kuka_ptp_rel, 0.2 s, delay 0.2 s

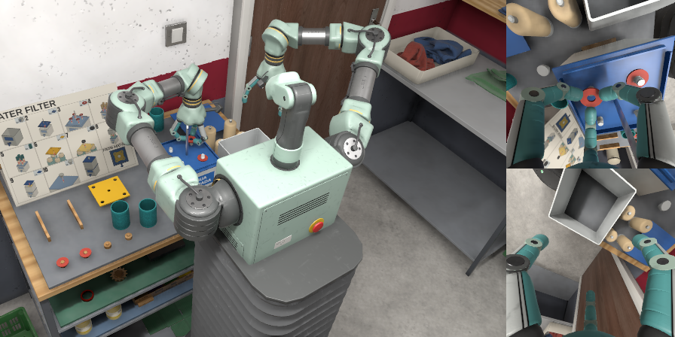R joints 130 50 -123 110 -97 98 -160, 449 -288 1112, 0 0 -100, 100 1 0, 134, tips 0 -75 146, 65 37 147, -65 37 147. L joints 96 5 -100 81 -112 98 -121, 513 -38 990, 0 0 -100, -97 -26 0, 27, tips 0 22 132, 18 -10 132, -18 -11 132. Torso joints 406. Base. Camera -574 601 2065, 56 -47 -68, -56 -82 11

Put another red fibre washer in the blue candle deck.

R: GRIP(133.9)
L: PTP_REL {A1 -0.34, A2 -0.01, A3 -0.15, A4 -0.04, A5 -0.16, A6 -0.31, A7 0.14}
L: GRIP(12.1)
